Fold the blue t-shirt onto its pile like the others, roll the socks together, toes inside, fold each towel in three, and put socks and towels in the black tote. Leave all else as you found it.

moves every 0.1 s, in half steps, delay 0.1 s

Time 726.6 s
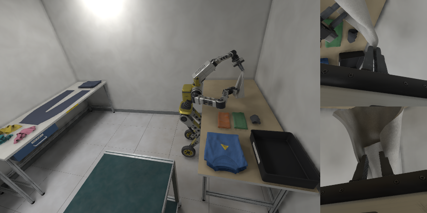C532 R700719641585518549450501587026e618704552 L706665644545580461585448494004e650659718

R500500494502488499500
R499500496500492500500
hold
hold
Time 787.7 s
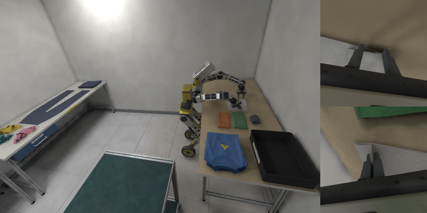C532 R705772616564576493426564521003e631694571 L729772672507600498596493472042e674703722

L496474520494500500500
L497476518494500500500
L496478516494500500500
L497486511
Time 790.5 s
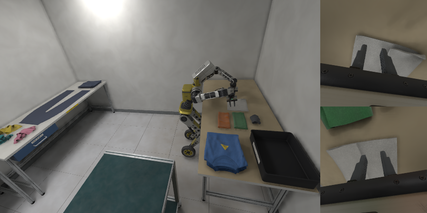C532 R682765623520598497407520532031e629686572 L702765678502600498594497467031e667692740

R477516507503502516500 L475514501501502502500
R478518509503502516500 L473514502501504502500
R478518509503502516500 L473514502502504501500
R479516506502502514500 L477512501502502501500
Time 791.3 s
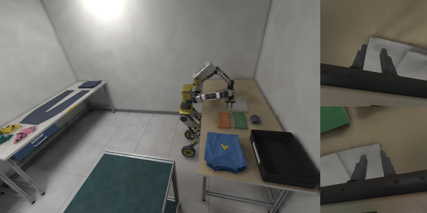C532 R674771626500600500406500534031e631691573 L693770679500600500593500464031e667693742

R500504500 L502504499
R502510499e501498504 L502510499
R501512498 L502514499
R501512498 L502514501
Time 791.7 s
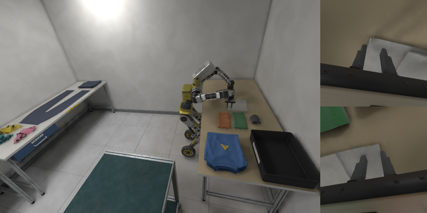C532 R674772626500600500406500534031e632691573 L694771679500600500593500464031e667694742

R502512499 L504512501
R502512499 L504512501
R499510498 L502514501
R499510498 L502514501
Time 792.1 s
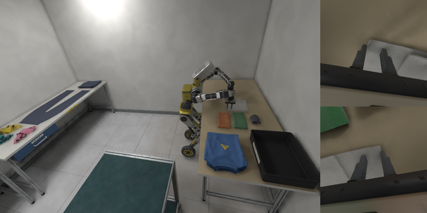C532 R674774625500600500406500534031e632692574 L694774679500600500593500464031e668695741

R502512499 L502512499
R502512499 L502512499
hold
hold
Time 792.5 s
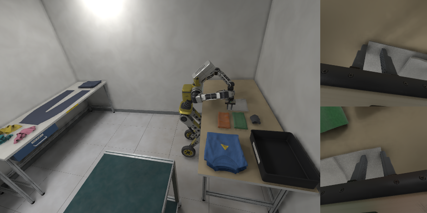C532 R674776625500600500406500534031e633693574 L695776679500600500593500464031e668696741

R499508498500500500490 L500506500500500500490
R499508498500500500490 L500506500500500500490
R499508498501500502490 L500506500501500502490
R499508498501500502490 L501506502501500502490
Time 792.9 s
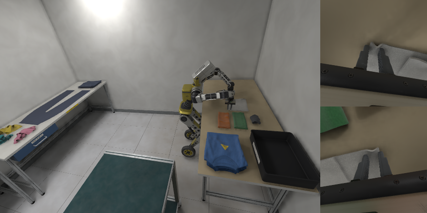C532 R675776625501600500406501534022e633693573 L695776679500600500593500464022e668696741

R498508501498500501494 L501506502500500500492
R498508501498500501494 L499506502500500500494
hold
hold
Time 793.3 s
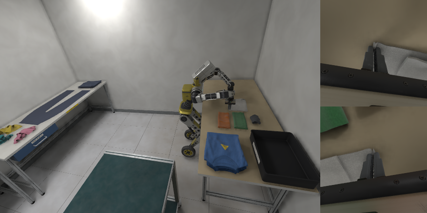C532 R675776625501600499406501534004e633693574 L695776679501600499593499464005e668696741

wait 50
R499504498 L501502502
R499500498 L501498502e500492494
R500498500 L500496500
R500494500500500500495 L500494500
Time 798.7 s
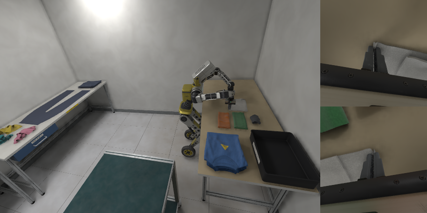C532 R675776625500600500406501534003e633693574 L695776679500600500593500464004e668696741

R500492500 L500492500
R500490500 L500490500
R500492500 L500490500
hold
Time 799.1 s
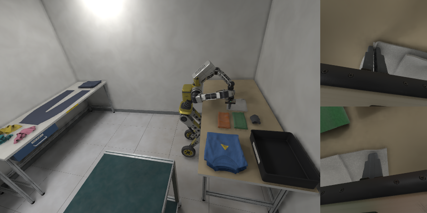C532 R675774625501600500406501534000e632692574 L695774679500600500593500464004e668695741

R500498500
hold
R500500500500500500539 L500500500
R499502502
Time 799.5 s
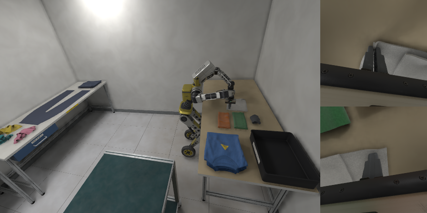C532 R675773625501600500406501534000e632692573 L695773679500600500593500464004e668694741

R500500506
R500500506
R499500504501500502500
R499502504
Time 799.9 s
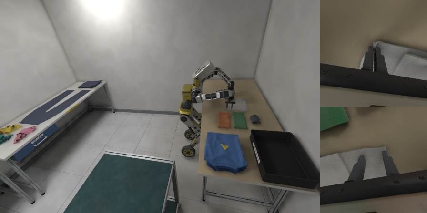C532 R675773626500600500406501534039e632692574 L695773679500600500593500464004e668694741

R501504504
R501508502
R500512500
R500514500
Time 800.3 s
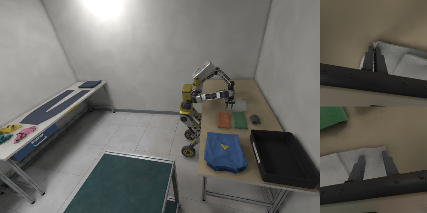C532 R675775627500600500406500534039e633692575 L695773679500600500593500464004e668694741

R500510500
R500506500
hold
hold
R500504500500500500490
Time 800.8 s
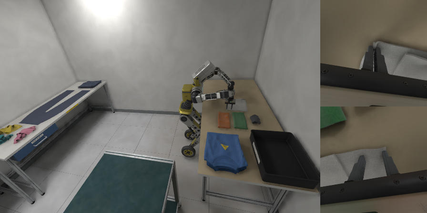C532 R675776627500600500406500534039e633693575 L695773679500600500593500464004e668694741

R500504500500500500490
R498504499500500500490
R498504499500500500490
R498506499500498500490
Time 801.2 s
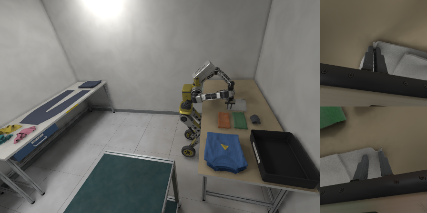C532 R675776627500600500406500534019e633693575 L695773679500600500593500464004e668694741

R499506498500498500490
R500504500501500502493
R500504500501500502495
hold
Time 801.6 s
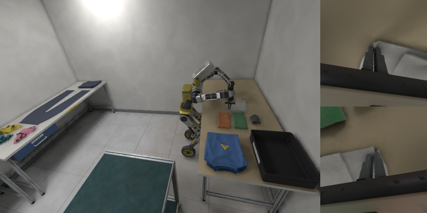C532 R675776627500600500406500534001e633693574 L695773679500600500593500464004e668694741

hold
R499506498
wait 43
R499500498498500501540
R499496498498500501540
R500492500500500500540
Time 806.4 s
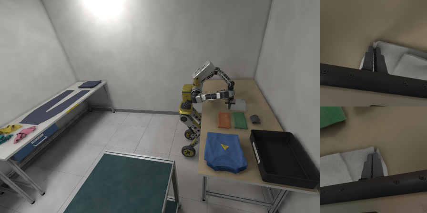C532 R675776627500600500406500533006e633693574 L695773679500600500593500464004e668694741

R500490500500500500521
R500488500
R500490500
R500494500
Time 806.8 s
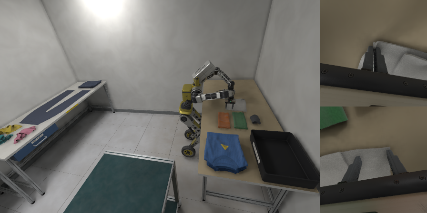C532 R675774627500600500406500533058e633692574 L695773679500600500593500464004e668694741

hold
hold
R501502502500504500500
R504506505500508500500
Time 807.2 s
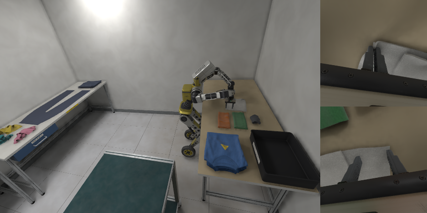C532 R675773627500600500406500534058e633692574 L695773679500600500593500464004e668694741

R504508507500510500500
R504508507500510500500
R501508504
R500508500
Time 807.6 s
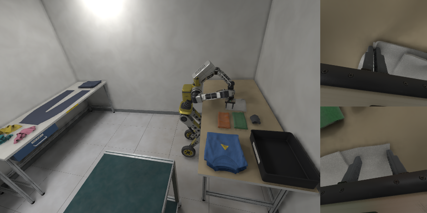C532 R675774628500600500408500540058e634692576 L695773679500600500593500464004e668694741

R500508500
R500508500
hold
hold
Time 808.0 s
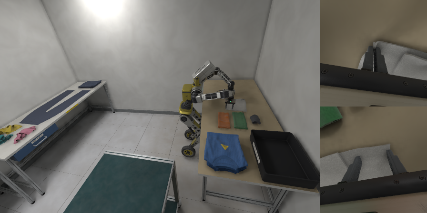C532 R675776628500600500408500540058e634693576 L695773679500600500593500464004e668694741

R500504500500500500497
R500504500500500500496
R500504500500500500497
hold
R499504498500500500497
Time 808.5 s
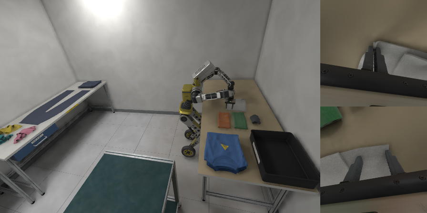C532 R675776628500600500409500540052e634693576 L695773679500600500593500464004e668694741

hold
R498504499501500502497
hold
R500504500
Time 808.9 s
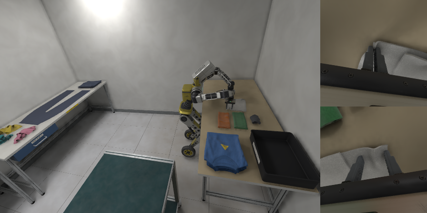C532 R675776628500600500409500540046e634693576 L695773679500600500593500464004e668694741

hold
hold
R498504499500500500497
R498504499500498500496
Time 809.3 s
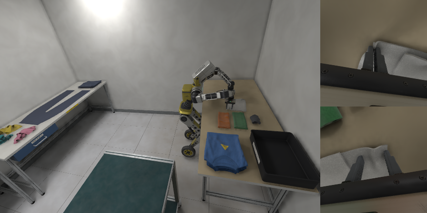C532 R675776628500600500409500541043e634693576 L695773679500600500593500464004e668694741

R500504500500498500497
R500504500
R500504500500500500497
hold
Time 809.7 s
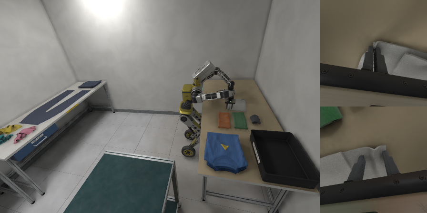C532 R675776628500600500408500540037e634693576 L695773679500600500593500464004e668694741

R499504498501500502497
hold
hold
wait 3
R503504497500500500490
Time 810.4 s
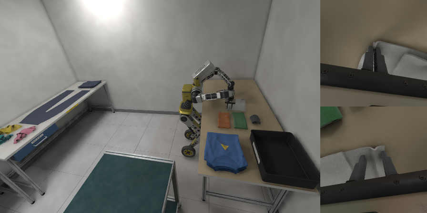C532 R675776628500600500408500540034e634693576 L695773679500600500593500464004e668694741

R507504496500500500490
R509504495498500501490
R509504495498500501490
R509504495500500500492
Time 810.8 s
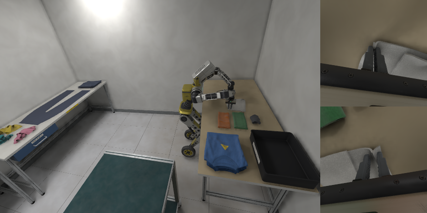C532 R677776628500600500408500540015e634694576 L695773679500600500593500464004e668694741

R509504495500500500492
R507504496
hold
hold
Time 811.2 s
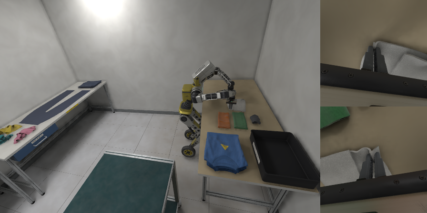C532 R678776627500600500408500540006e634694576 L695773679500600500593500464004e668694741

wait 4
R500496500 L502494499500502500500
R500490500500502500500 L504486499500506500500
R500484500 L506482498500506500500
R500482500 L503484497500506500500
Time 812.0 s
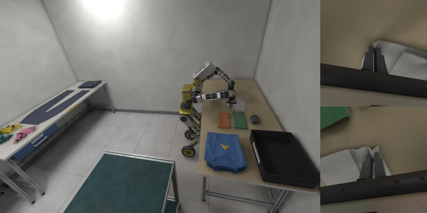C532 R678774627500600500409500541006e634694576 L695771678500600500592500462004e668694741

R499484498500502500500 L503486497500506500500
R501484498 L506484498500506500500
R505484496 L511482496
R509484495 L515480493
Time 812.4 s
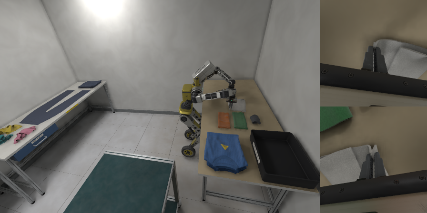C532 R679771627500600500409500542006e633692576 L697768678500600500591500458004e667693741

R511486495 L516480491
R511486495 L516480491
R511486496 L516480491
R513486494 L518480490
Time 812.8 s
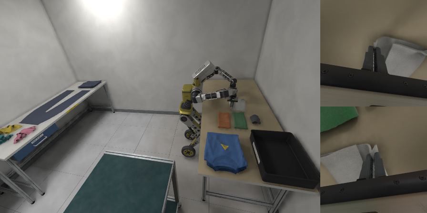C532 R681768625500600500409500542006e633691576 L700764676500600500591500458004e668692739

R514490491 L522486491
R518494490 L526490490
R519496492 L528492487
R519496492 L528492487
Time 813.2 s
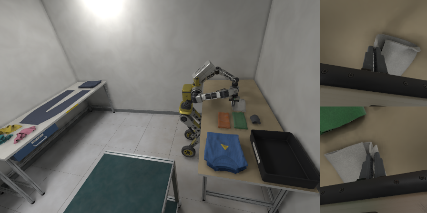C532 R684765624500600500409500542006e633691576 L705761674500600500591500458004e669691735

R519494492 L528492487
R519494492 L528494487
R517498493 L525500486
R515504493 L522506489
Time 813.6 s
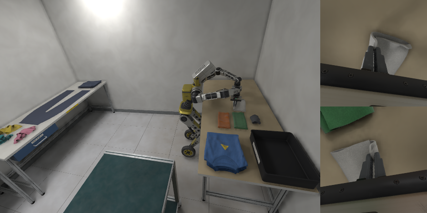C532 R688764622500600500409500542006e634692577 L711759671500600500591500458004e670692730

R515506493 L522508489
R513506494 L522508489
R513506494 L522508489
R513506494 L522510491
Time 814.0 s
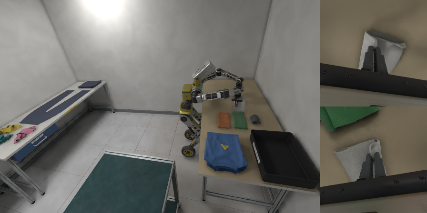C532 R691766621500600500409500542006e635694578 L716761669500600500591500458004e672694726

R513504494 L522510489
R513504494 L520510490
R511508495e505500509 L516514491
R507510496 L515516493
